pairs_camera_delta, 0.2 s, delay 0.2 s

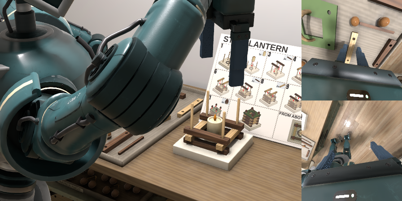R 109 -58 783, 1 90 44, 26 42 -87, 110. L -165 18 1640, 0 90 44, -57 36 -74, 29. Base. Camera 799, -1 -90 -44

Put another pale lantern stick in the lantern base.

R: position x=+0 y=+0 z=+0 | L: position x=-35 y=+1 z=+25 rotation rx=+0.0 ry=+0.5 rz=+0.1 | base forward=+0 left=+0 turn_left=+0.0
